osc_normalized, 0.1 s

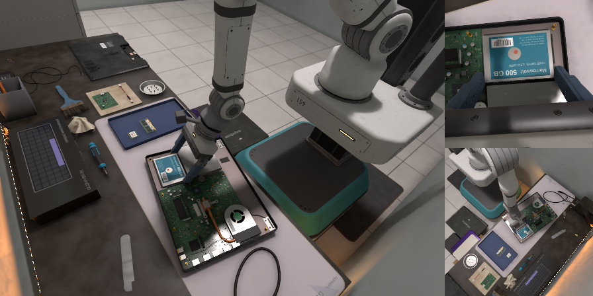R 519 -125 34, 51 -10 -85, -19 -98 0, 99. Camera 729 251 577, -47 -49 -73, -80 59 11

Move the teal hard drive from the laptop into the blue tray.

[-0.001, -0.003, 0.003, 0.017, 0.029, 0.007, -0.62]
